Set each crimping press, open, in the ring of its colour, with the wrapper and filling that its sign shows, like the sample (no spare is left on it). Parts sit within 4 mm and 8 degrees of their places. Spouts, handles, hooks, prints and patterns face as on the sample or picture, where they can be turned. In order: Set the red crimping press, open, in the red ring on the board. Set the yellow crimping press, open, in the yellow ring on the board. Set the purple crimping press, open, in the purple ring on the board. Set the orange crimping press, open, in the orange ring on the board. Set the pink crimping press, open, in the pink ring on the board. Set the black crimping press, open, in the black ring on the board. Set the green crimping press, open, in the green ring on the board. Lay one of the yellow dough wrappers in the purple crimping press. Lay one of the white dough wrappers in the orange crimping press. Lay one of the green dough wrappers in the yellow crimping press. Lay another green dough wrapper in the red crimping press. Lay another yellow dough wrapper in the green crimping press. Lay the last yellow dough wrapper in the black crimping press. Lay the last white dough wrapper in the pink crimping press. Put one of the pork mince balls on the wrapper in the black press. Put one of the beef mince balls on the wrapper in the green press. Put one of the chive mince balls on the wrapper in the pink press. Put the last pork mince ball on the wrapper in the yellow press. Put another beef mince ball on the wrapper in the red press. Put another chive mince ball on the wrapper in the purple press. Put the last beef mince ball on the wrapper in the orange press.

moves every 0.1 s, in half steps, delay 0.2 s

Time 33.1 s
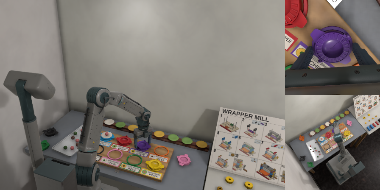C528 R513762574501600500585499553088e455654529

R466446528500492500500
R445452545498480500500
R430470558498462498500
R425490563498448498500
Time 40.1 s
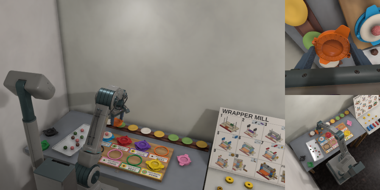C528 R465750618488599510437500422075e464657531

R589500435500464498500
R591500435500464498500
R591500435500464500500
R591500435500464500500
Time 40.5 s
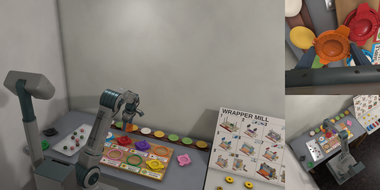C528 R487750602486599506462500407075e472655523

R591500435500464500500
R591500435498464500500
R591500435498464500500e527506481
R589500435500464500500
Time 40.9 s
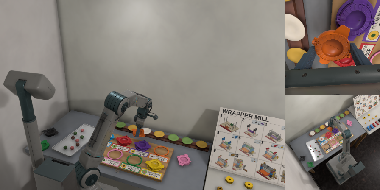C528 R507750588484599502488500401075e479655516

R589500437500466498500
R591502435500470498500
R589514437500478500500
R582528442500484500500
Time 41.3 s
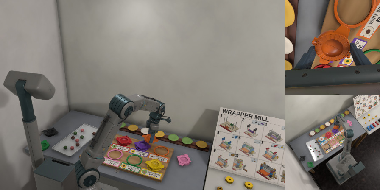C528 R526750575485599498514500401075e486656512

R558542460
R529550479500496500500
R509542492
R502528498
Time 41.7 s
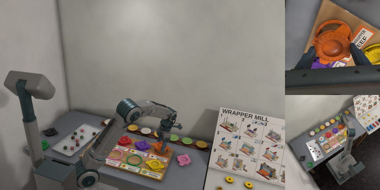C528 R541757564485599497523500403075e494660509

R500512500
hold
hold
hold
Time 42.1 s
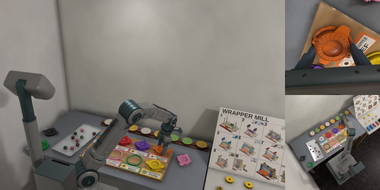C528 R542762564485599496524500403075e497662510

R500500500500500500513
hold
hold
hold
R500490500
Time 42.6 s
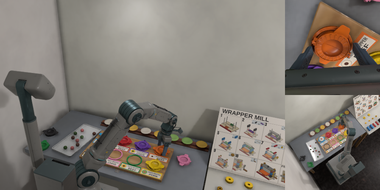C528 R542762564485599496524500403088e497662510

R500472500
R510458496502510498500
R528450487501526496500
R543456481499542496500
R549472480499556496500
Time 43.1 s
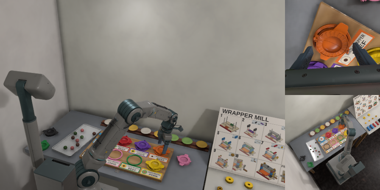C528 R543757563486599497521500402088e495661509

R551488480499564494500
R553494477499566492500
R553496477497566492500
R553500477497566492500
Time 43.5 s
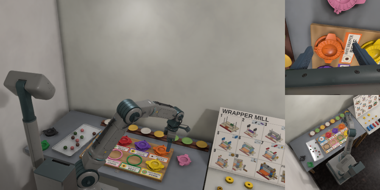C528 R553750559489599502483500401088e495660507

R553504479497566492500
R551506478495566495500
R551512476495566495500
R549520476493566495500
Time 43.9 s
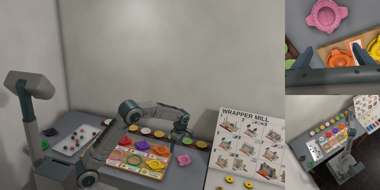C528 R564750554496600504438500421088e497661508

R542528481495554497500
R526534488498532498500
R513528492498514498500
R504514497
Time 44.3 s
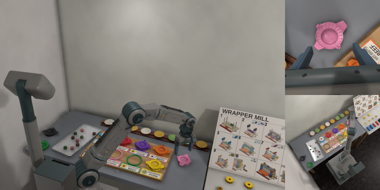C528 R575754550500600501410500457088e501666511

hold
R500500500500500500500
hold
R500506500
R500516500
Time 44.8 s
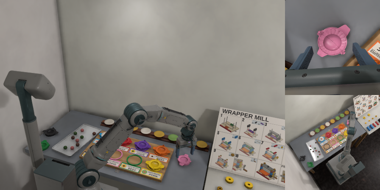C528 R576758549500600500407500463088e502668512

R500528500
R500536500
R500534500
R500524500
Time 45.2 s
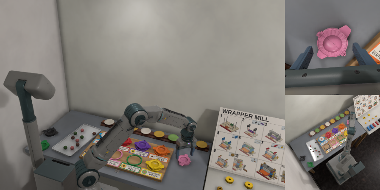C528 R576761549500600500407500463088e503669513

R500514500
hold
hold
R500500500500498500483
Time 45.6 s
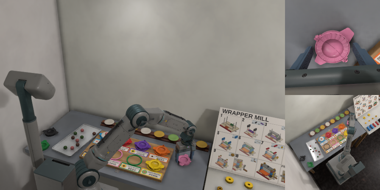C528 R576767549500600500407500463088e505670514

hold
R500500500500500500500
hold
R500500500500500500495
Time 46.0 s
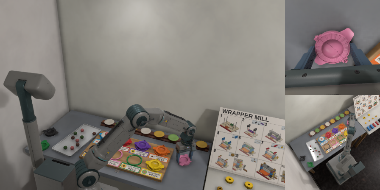C528 R576767549500600500407500463075e505670514

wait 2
R498480500
R496458499500502500500
R478434500500506500500
R456424501500512500500
R430438503500522500500
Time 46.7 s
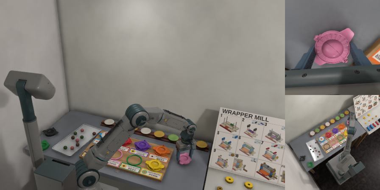C528 R576763549500600500407500463075e504669513

R413464502500532500500
R409486503498536502500
R411494502498538502500
R413498502500540500500
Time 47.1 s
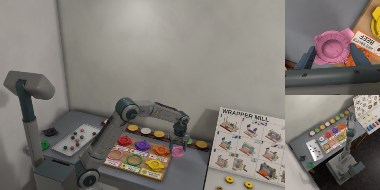C528 R565751549501600501403501475075e491658510

R411500502500538500500
R411500502500538502500
R413500502500538502500
R413500502500538500500
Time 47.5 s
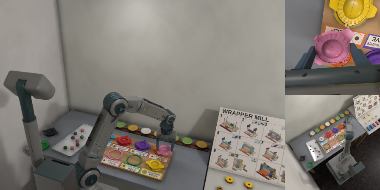C528 R543750550501600500400501506075e477651508

R413500502498538500500
R413500502498538502500
R413498502500538502500
R411498502500538500500
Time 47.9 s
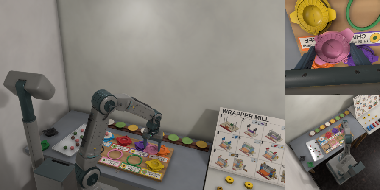C528 R525750550500600500406500534075e465646503

R411500502500538500500
R413500502500538500500
R413500502500540502500
R413500502500540502500
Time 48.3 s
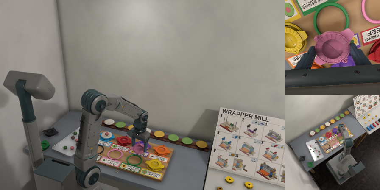C528 R506750550500600500420500559075e455643496

R412502504500538500500
R407508503500532500500
R407514503500526500500
R429524501500518502500
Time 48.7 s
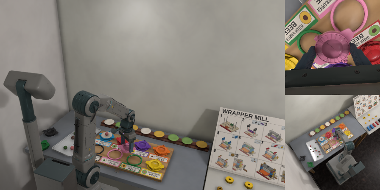C528 R487750551500600500440500580075e448641489

R460528500
R484520501
hold
hold
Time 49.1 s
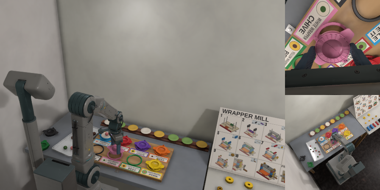C528 R472754551500600501451500587075e445641487

hold
hold
R500514500
R500530500
R500532500
